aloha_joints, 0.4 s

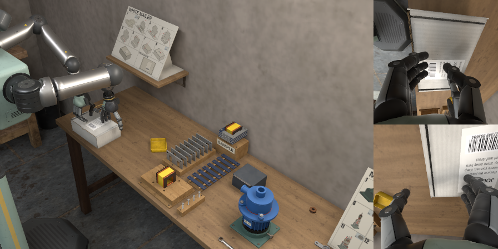R joints 91 17 -113 87 -70 0 70, 539 -104 898, 1 -6 -100, 1 100 -6, 111, tips 0 -65 145, 23 63 147, 0 64 147, -23 64 147. L joints 101 12 -123 108 -55 -6 4, 464 25 919, 12 -5 -99, 99 0 12, 30, tips 0 24 145, 23 -23 146, 0 -24 146, -23 -24 147. Torso joints 811. Base. Camera -492 -1600 2160, 60 55 -58, 69 -73 2
[1.769, 0.205, -2.142, 1.892, -0.968, -0.098, 0.067, 0.24, 0.000, 0.024, 0.145, 0.023, -0.023, 0.146, 0.000, -0.024, 0.146, -0.023, -0.024, 0.147, 1.585, 0.303, -1.979, 1.513, -1.225, 0.005, 1.219, 0.88, 0.000, -0.065, 0.145, 0.023, 0.063, 0.147, 0.000, 0.064, 0.147, -0.023, 0.064, 0.147, 0.811, 0.000, 0.000, 0.000]

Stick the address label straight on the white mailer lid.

[1.748, 0.389, -2.206, 1.975, -0.863, -0.224, -0.070, 0.24, 0.000, 0.025, 0.145, 0.023, -0.024, 0.146, 0.000, -0.024, 0.146, -0.023, -0.023, 0.147, 1.580, 0.279, -1.990, 1.502, -1.247, 0.008, 1.230, 0.86, 0.000, -0.065, 0.144, 0.023, 0.063, 0.147, 0.000, 0.062, 0.147, -0.023, 0.064, 0.147, 0.811, 0.000, 0.000, 0.000]
